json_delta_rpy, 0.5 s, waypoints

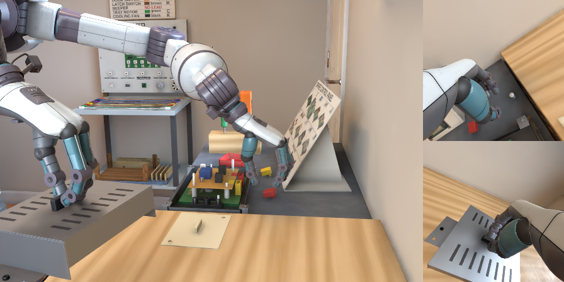R 581 -578 203, 7 -1 -100, 94 -34 7, 4, tips 21 48 153, 34 71 154, 8 73 154. L 852 -80 58, 2 0 -100, -100 -1 -2, 29, tips 21 -33 153, 34 -83 155, 8 -82 154. Base. Camera 910 -1203 448, -16 95 -25, 99 16 -2

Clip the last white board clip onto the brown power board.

{"right": {"position": {"x": -0.5, "y": 0.1, "z": 0.5}, "rotation": {"roll": 0.2, "pitch": 0.3, "yaw": 0.8}, "grip": 0.00, "thumb": {"thumb_x": 5.7, "thumb_y": 29.1, "thumb_z": -12.0}, "index": {"index_x": -3.6, "index_y": -17.7, "index_z": -7.8}, "middle": {"middle_x": -0.5, "middle_y": -12.0, "middle_z": -5.2}}, "left": {"position": {"x": 34.4, "y": -33.4, "z": -37.9}, "rotation": {"roll": -0.2, "pitch": -0.9, "yaw": 0.0}, "thumb": {"thumb_x": 0.0, "thumb_y": 0.3, "thumb_z": 0.0}, "index": {"index_x": 0.0, "index_y": 0.6, "index_z": 0.0}, "middle": {"middle_x": -0.1, "middle_y": 0.5, "middle_z": -0.4}}, "base": {"forward": -0.3, "left": 0.2, "turn_left": 0.0}}
